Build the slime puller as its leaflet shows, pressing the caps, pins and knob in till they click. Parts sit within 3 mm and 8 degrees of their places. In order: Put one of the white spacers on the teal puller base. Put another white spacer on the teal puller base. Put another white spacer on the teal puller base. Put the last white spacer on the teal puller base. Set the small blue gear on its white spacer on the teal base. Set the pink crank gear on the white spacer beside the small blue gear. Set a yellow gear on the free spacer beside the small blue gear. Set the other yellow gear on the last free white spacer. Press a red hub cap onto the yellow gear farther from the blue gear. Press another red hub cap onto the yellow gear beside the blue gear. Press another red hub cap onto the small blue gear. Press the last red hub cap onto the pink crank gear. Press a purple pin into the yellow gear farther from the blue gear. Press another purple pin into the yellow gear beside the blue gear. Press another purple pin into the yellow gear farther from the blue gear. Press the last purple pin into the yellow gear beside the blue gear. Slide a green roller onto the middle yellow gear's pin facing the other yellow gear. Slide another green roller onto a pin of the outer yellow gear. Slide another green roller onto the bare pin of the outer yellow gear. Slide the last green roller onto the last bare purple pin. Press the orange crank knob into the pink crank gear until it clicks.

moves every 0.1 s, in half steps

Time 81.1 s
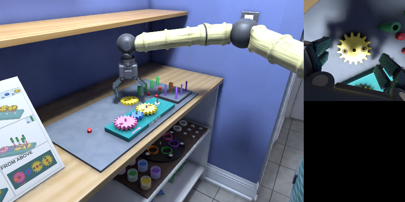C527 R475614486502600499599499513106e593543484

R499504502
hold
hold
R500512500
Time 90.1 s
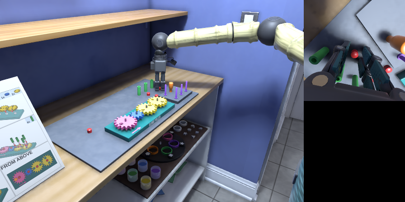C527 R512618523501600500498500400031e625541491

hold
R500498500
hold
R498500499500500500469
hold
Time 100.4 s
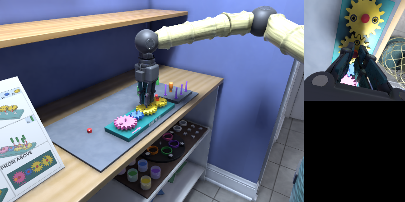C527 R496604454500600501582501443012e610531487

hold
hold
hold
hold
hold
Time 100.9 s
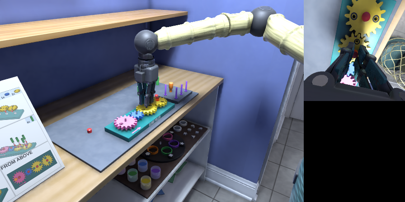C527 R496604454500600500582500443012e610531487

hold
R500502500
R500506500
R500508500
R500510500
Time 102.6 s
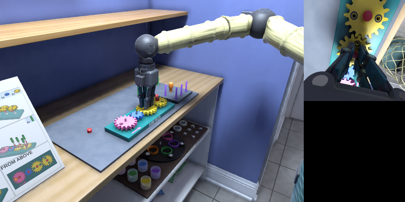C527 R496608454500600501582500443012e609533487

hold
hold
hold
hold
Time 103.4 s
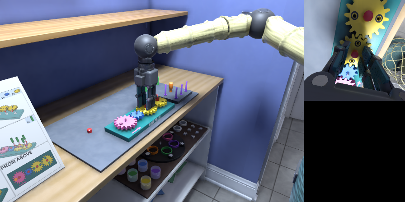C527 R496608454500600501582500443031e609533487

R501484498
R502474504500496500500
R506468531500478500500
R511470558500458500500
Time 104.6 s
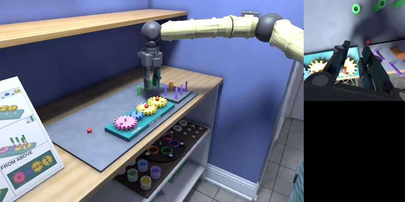C527 R501602491501600500585499553031e620537490

R509524564502436501500
R509534557502444501500
R507536539502460501500
R504534519502474501500
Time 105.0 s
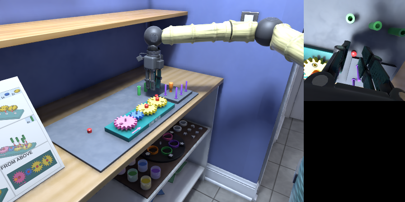C527 R503609502500600500560500580031e622541491

R501520503
R498504499501496498500
hold
hold
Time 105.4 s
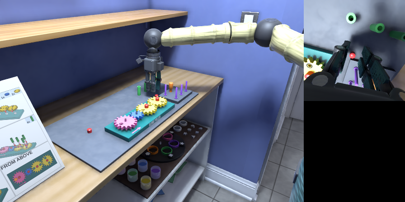C527 R503611502501600500557499582031e621542491

R501514498500502500497
R500526500
R498530499
R498526499
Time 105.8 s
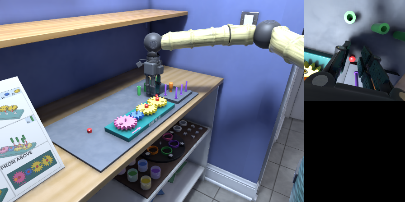C527 R503616502501600500557499582028e621544491

R501520498502500501500
R501514498
hold
hold
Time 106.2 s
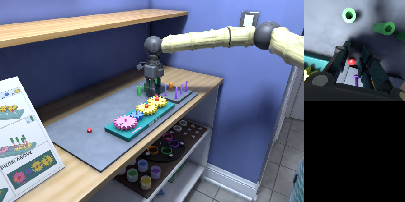C527 R503618502501600501557499582028e621545492

R498498499
hold
R500500500500500500472
hold
hold
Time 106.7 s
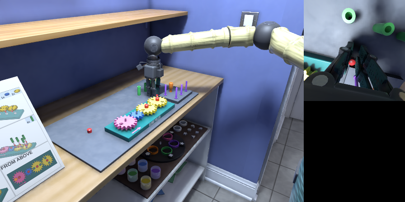C527 R503619502501600500557499582016e621545492

R499498497
R499496497
R498486499e500500500
R499474497e500496500
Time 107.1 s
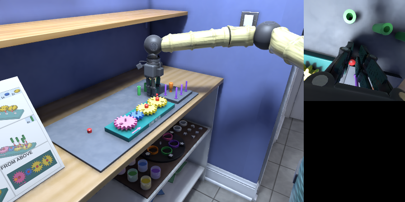C527 R503617502501600501557499582016e621545492

R496454488500504500500e501486498
R490436472500508500500
R483438447500512500500
R475452427500514500500
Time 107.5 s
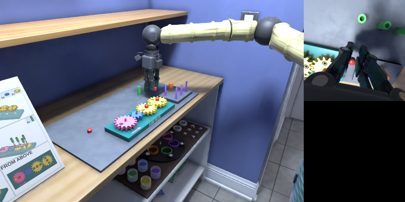C527 R501606496500600501562499579016e620541491

R471468415498516499500
R469482411498518499500
R469490408500520500500
R468496405500520500500e458494491
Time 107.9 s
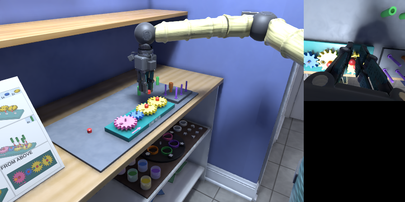C527 R494601474500600501573499568016e613536489

R468500405498520499500
R469504408498518499500
R471504415500516500500
R473506419499512502500
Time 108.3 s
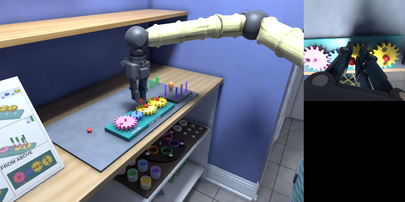C527 R488601456501600501581499559016e603534486

R478510436497508501500
R484514453498506499500
R490512472500504500500
R495510487
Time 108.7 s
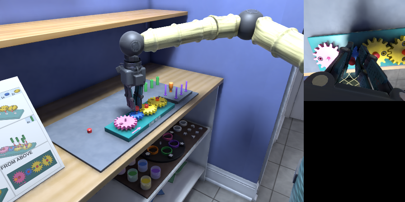C527 R484604445501600501584499554016e597534484

R499506494
hold
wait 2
R498500499
R499502502
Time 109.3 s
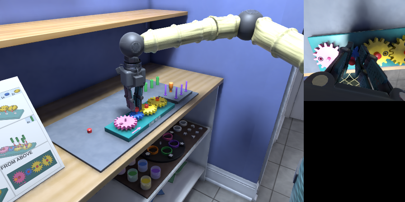C527 R484605445500600500584499554016e596534483

R499506502
R499510502
R500510500
R498510499
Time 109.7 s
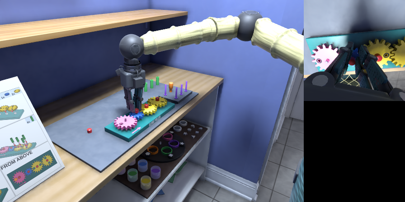C527 R484607445501600500584499554016e596535484

R498510499
R500510500
R500510500e502516504
R500514500e501514503
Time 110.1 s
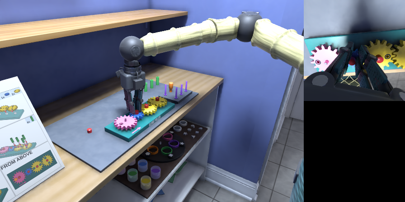C527 R484608445500600500584500554016e596536484

R500520500
R500524500
R500530500
R500534500
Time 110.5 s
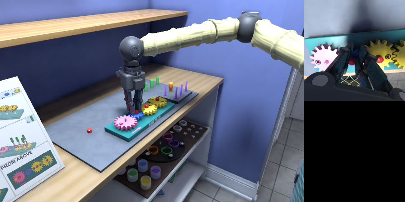C527 R484608445501600500584500554016e596537484

R497502501500500500500
R500500500
hold
hold
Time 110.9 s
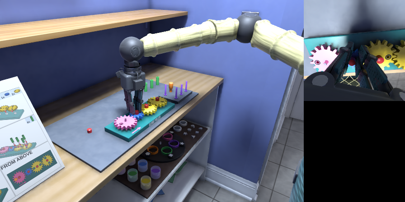C527 R484609445501600499584500554016e596537484

hold
hold
R498500499502500501515
R498500499502502501500
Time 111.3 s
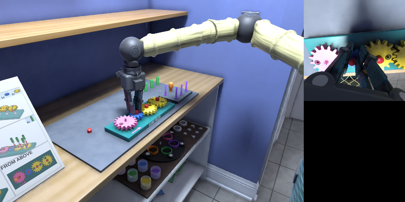C527 R484609445501600500584500555021e596537484

hold
hold
hold
R501490498
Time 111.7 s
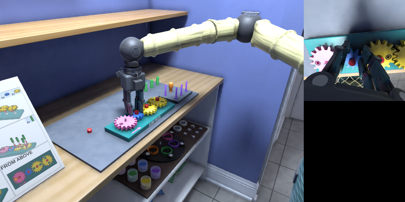C527 R484609445500600500584500554031e596536484

R501474498
R488460492
R468452483
R443460470
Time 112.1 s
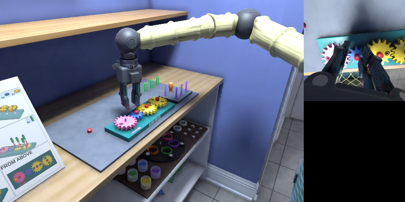C527 R479600443500600500584500554031e593533482

R423480460
R412494452
R409500452
R411506453e414512453
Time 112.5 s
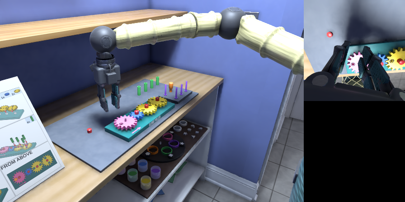C527 R462598434501600500584499554031e575531473

R412514454
R422530461
R438544467
R460548480
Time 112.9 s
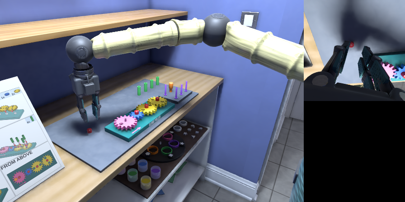C527 R444606424501600500584499554031e558536462

R481542492
R495528497
R498512499
hold
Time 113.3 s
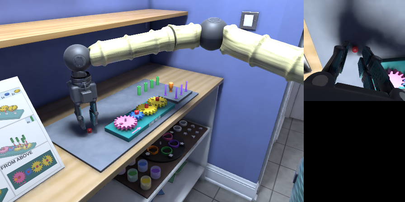C527 R443611424501600500584499554031e556539461

hold
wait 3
R502498501
hold
hold
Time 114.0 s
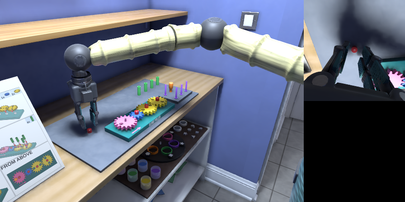C527 R443610424500600500584500554031e556539461

hold
R501514498
R500528500
R500532500
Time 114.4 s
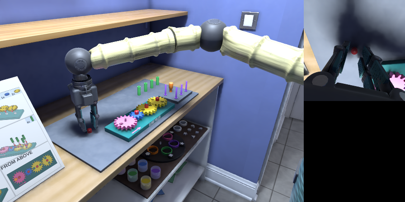C527 R443613424500600500584500554031e556540461

R500528500
R501520498
R500514500
hold
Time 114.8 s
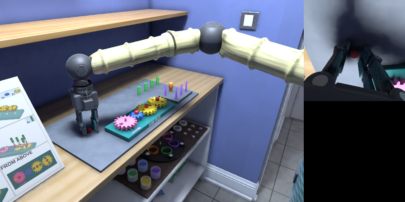C527 R443618424501600500584500554031e555543461

hold
hold
R501500498500500500469
hold
hold
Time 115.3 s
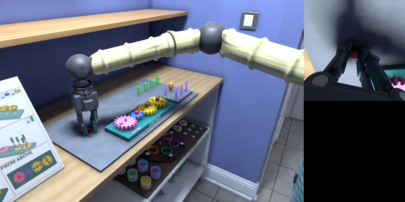C527 R443619424501600500584500554013e555543461

hold
hold
hold
R500492500
R500482500
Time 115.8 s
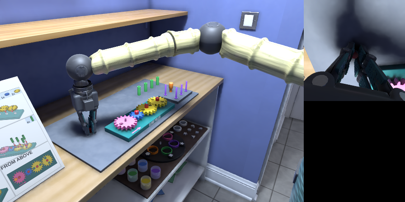C527 R443618424501600500584500554012e555542461

R506464499
R513446499
R530440502
R554448506
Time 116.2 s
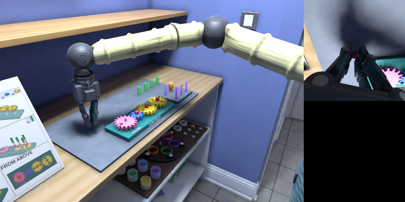C527 R446608424500600500584500554012e559537463

R572464508
R584480509
R585494507
R579502508e563504539
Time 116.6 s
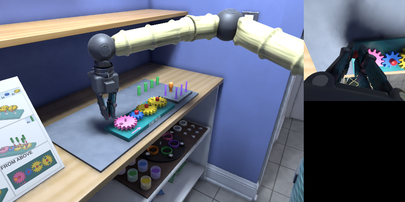C527 R464603426499600500584500554012e574532472

R568504508
R554508506
R537508503
R519508501
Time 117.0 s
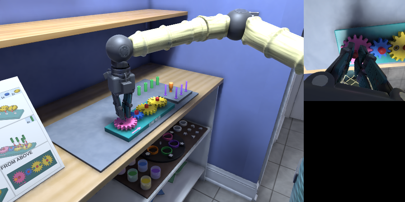C527 R476604428500600500584500554012e584533478

R509506501
hold
hold
hold
hold
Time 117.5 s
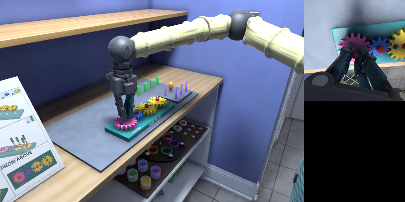C527 R477605428500600500584500554012e585533479

hold
R501502498
R501506498
R500508500
R498510499
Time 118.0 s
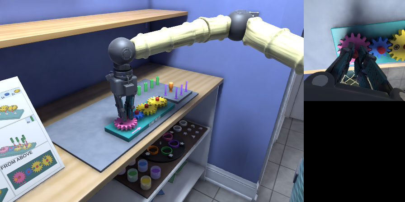C527 R477606428500600500584500554012e585534479

R498510499
R500510500
R500510500
R501512498
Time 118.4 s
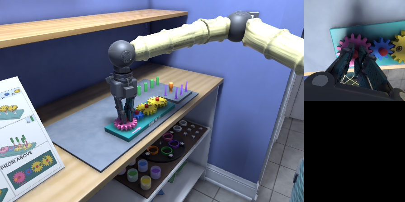C527 R477608428500600500584500554012e584535479

R501512498
R501518498
R500522500
R500528500
